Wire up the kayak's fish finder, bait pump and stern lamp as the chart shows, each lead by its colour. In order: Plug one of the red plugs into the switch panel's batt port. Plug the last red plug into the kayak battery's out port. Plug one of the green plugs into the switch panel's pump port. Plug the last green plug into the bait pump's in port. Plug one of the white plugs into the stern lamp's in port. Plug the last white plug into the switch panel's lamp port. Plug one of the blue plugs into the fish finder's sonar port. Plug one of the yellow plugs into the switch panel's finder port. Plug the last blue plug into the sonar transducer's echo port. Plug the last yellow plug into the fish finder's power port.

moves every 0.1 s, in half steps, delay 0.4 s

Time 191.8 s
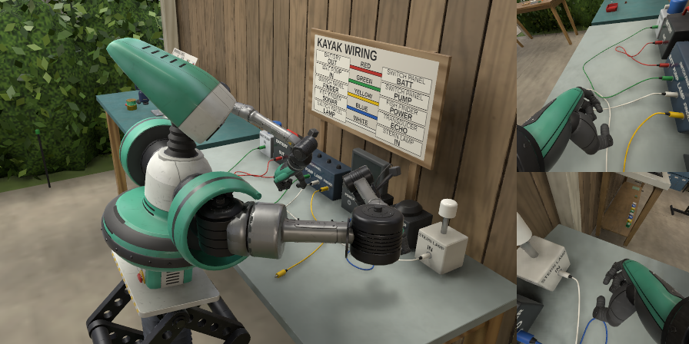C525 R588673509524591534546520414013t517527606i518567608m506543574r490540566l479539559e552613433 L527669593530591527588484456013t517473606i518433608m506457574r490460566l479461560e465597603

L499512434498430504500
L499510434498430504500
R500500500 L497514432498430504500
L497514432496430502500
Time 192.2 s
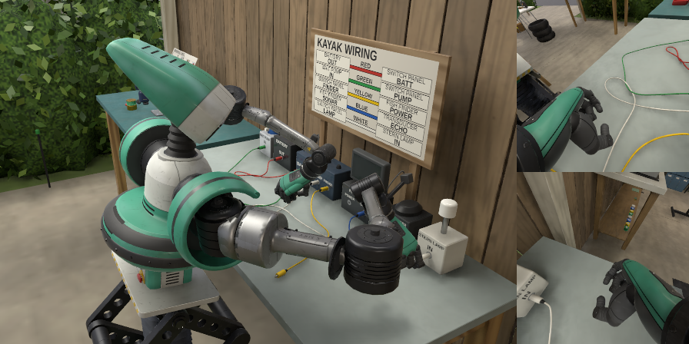C525 R589668490524591534547520414013t517527606i518567608m506543574r490540566l479539559e546612413 L525671579511592538599487503013t517473606i518433608m506457574r490460566l479461560e477599594

L499516432496430502500
L497516434496430502500
L497518434496428500500
L497518434496428500500
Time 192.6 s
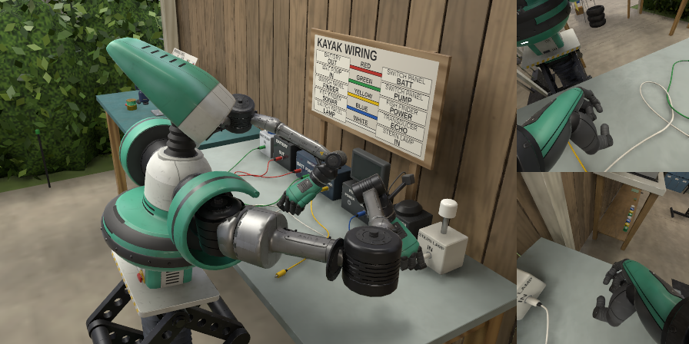C525 R589668489524591534547520414013t517527606i518567608m506543574r490540566l479539559e546612412 L524673565489592538586490550013t517473606i518433608m506457574r490460566l479461560e482604590

L497520434494428500500
L497520436494430498500e473504529
L497520436496430498500
L495520436496428498500
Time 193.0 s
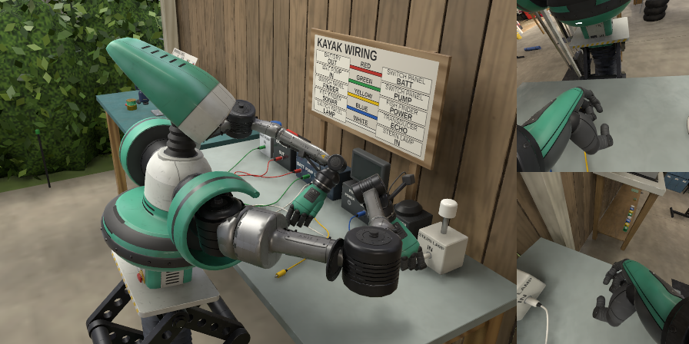C525 R589668488524591534547520414013t517527606i518567608m506543574r490540566l479539559e546612412 L523677551471592526553493585013t517473606i518433608m506457574r490460566l479461560e482608591

L495522434494428498500
L493522438494432496500
L493520442496436496500
L496514456496450496500
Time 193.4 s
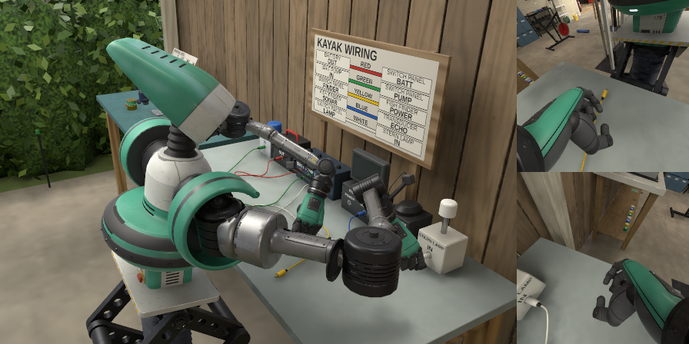C525 R589668489524591534547520414013t517527606i518567608m506543574r490540566l479539559e546612412 L523680538463592509513495599013t517473606i518433608m506457574r490460566l479461560e478610596

L499508472498468496500
L499504488498484496500
hold
L500500500500498498500
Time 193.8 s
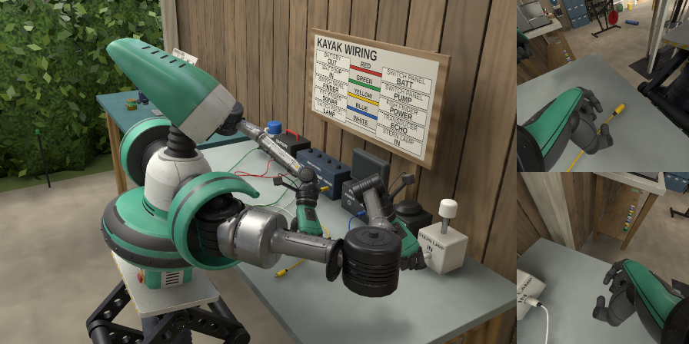C525 R589668489524591534547520414013t517527606i518567608m506543574r490540566l479539559e546612412 L522685523464592486460498592013t517473606i518433608m506457574r490460566l479461560e472609600

hold
hold
L494504496500496500500
L486510493500492500500
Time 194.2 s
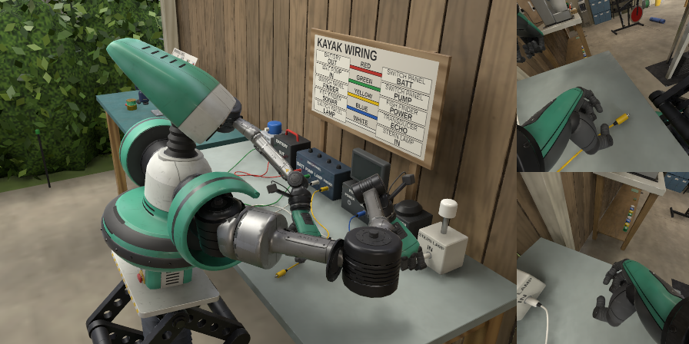C525 R589668488524591534547520414013t517527606i518567608m506543574r490540566l479539559e546612412 L522686519468593480447500585013t517473606i518433608m506457574r490460566l479461560e471607601

L471522485500482500500
L463530480500476500500
L467528480500478500500
L479522487500486500500
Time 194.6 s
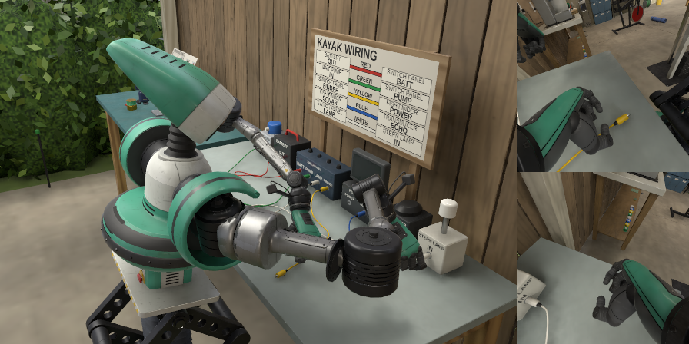C525 R589668489524591534547520414013t517527606i518567608m506543574r490540566l479539559e546612412 L521686518468593480446500584013t517473606i518433608m506457574r490460566l479461560e471606601

L490520494
L496522498500498498500
L500520500
L500518500
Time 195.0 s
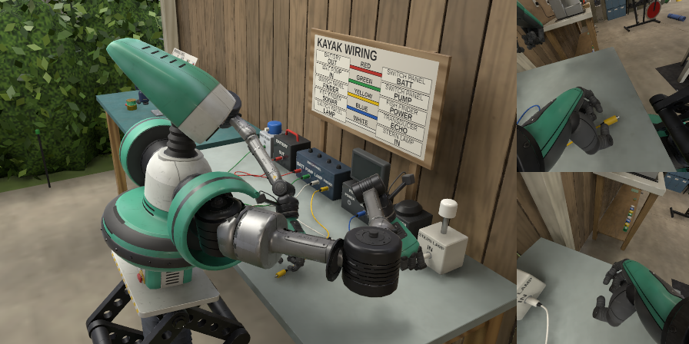C525 R589668489524591534547520414013t517527606i518567608m506543574r490540566l479539559e546612412 L516692515471593475435500576013t517473606i518433608m506457574r490460566l479461560e471602600

L500512500
hold
L500502500
hold
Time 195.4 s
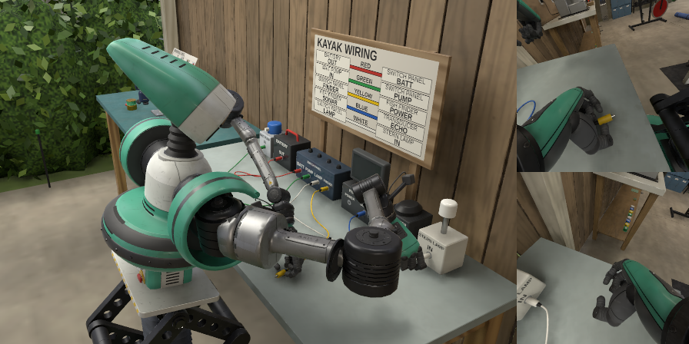C525 R589668489524591534547520414013t517527606i518567608m506543574r490540566l479539559e546612412 L514696514473593474433500574013t517473606i518433608m506457574r490460566l479461560e472603599

hold
L500500500t501498501i500503500
Lt500495501i500505500
Li500505500
Li501505500
Lt500498500i501505500
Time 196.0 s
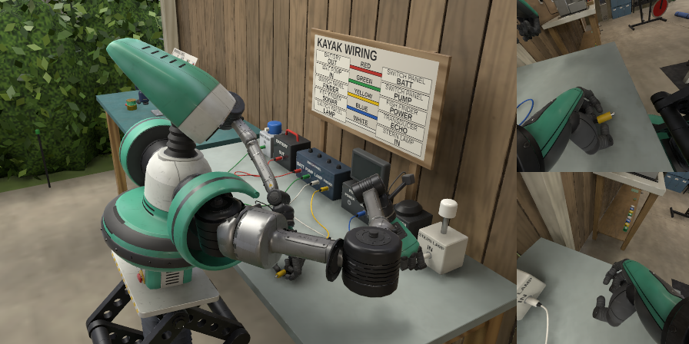C525 R589668489524591534547520414013t517527606i518567608m506543574r490540566l479539559e546612412 L514698514473593475433500574013t517473606i518433608m506457574r490460566l479461560e473604599

Lt500498500i501505500
Li500501500
Lt500493496i501507495m500500499r500500499l500500499
Lt502485491i503515490m500500497r500500497l501500497
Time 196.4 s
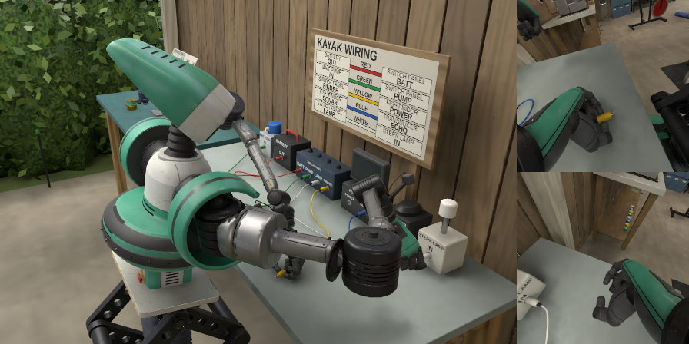C525 R589668489524591534547520414013t517527606i518567608m506543574r490540566l479539559e546612412 L514698514473593475433500574005t518468607i518440608m506457574r490460566l479461560e473604599

Lt502482489i504518488
Lt502487493i503513492m500500497r500500497l501499497
Lt501492496i502509495m500500497r500500497l501499497
L500496500t501493497i502508496m500500497r500500497
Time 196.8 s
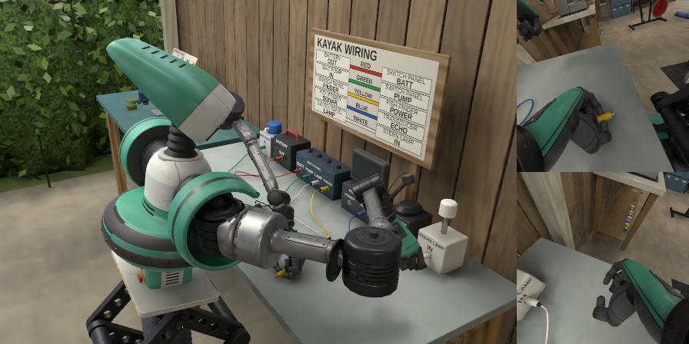C525 R589668489524591534547520414013t517527606i518567608m506543574r490540566l479539559e546612412 L514698514473593475433500574003t518467606i519442608m506457574r490460566l478461560e473604599

L500490500m500500497r500500497l500500498
L500476500t500493496m500500497r500500497l500500498
L500458500
L500450502500504502500m500500497r499499498l500499498
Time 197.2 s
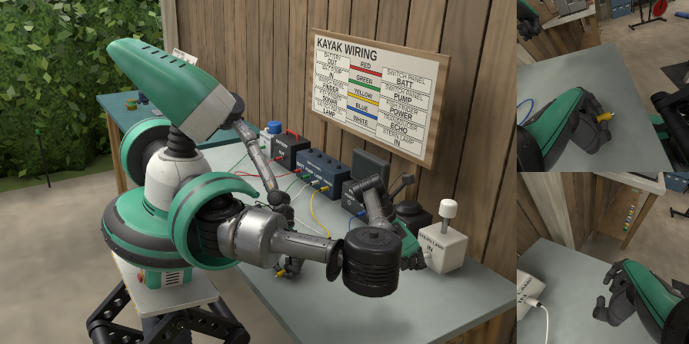C525 R589668489524591534547520414013t517527606i518567608m506543574r490540566l479539559e546612412 L514698514473593475433500574001t518466606i519443607m507457569r490460561l479460555e473604599

L504454508502510502500
L511464517502522502500t501492495i501510494m500499498
L519476529502540502500t501493496i500509495r500499499l500499499
L526484541502556502500t501492495m500499499
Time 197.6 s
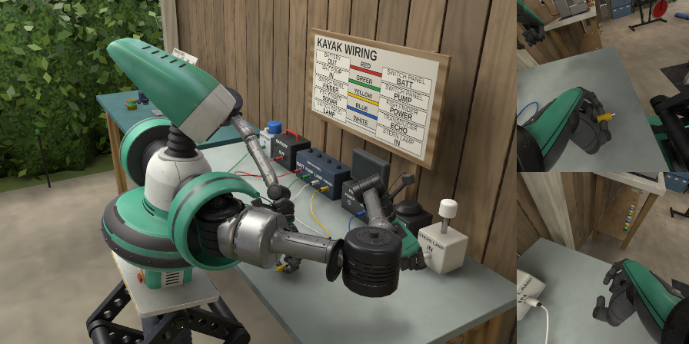C525 R589668489524591534547520414013t517527606i518567608m506543574r490540566l479539559e546612412 L515692514473593475433501574001t518466606i520443607m507457566r491460558l479460553e471601600

L530488549502564502500r500498499
L530488551502568502500t501489494i502512493
L530488551504568500500t502487493i503514492
L528488549504568500500t502485491i501516490
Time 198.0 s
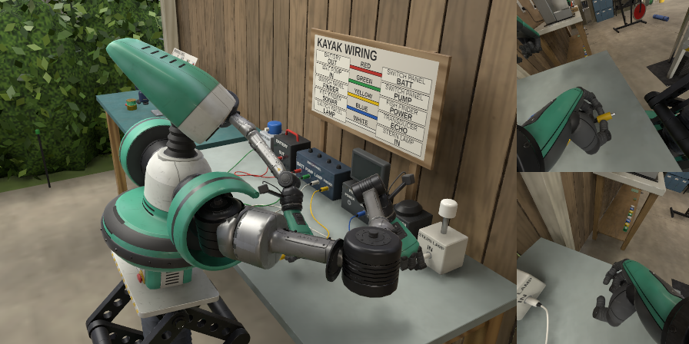C525 R589668488524591534547520414013t517527606i518567608m506543574r490540566l479539559e546612412 L517685519467593482449499586002t518466606i518443607m507456563r490459557l478459551e469603602

L528490549506570500500t503483489i498517488
L528490551506570500500t504481488i503519487
L530492551506570500500i503519487
L528494551506568498500
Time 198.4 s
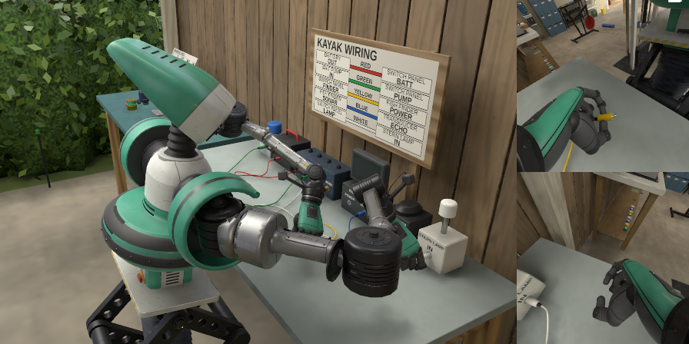C525 R589668489524591534547520414013t517527606i518567608m506543574r490540566l479539559e546612412 L523683530464593501493497600001t517466606i522443607m507455563r490457556l478458551e475610598

L528494551506568498500
L529496553506570498500
L529498553504570496500
L527500553504570496500
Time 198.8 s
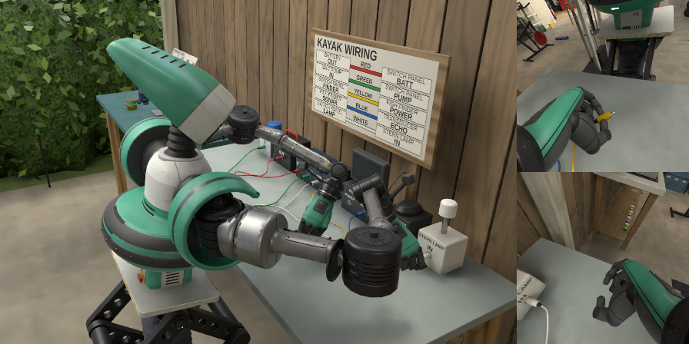C525 R589668489524591534547520414013t517527606i518567608m506543574r490540566l479539559e546612412 L529681541469593520540494591001t519465605i519443607m507455563r490457556l478458551e485612588

L527500555506570496500
L529502553506570496500
L529502555504568494500
L527504555502570494500
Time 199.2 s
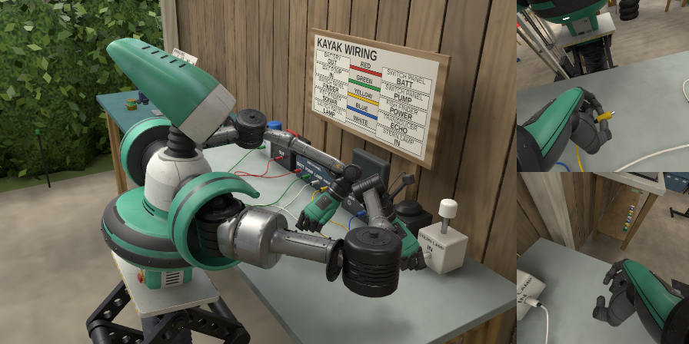C525 R589668489524591534547520414013t517527606i518567608m506543574r490540566l479539559e546612412 L535680552484593532578492562001t519465605i519443607m507455563r490457556l478458551e491612579

L527506557502570494500
L527508555500570496500
L529508555500568496500e483472521
L527508555500568496500
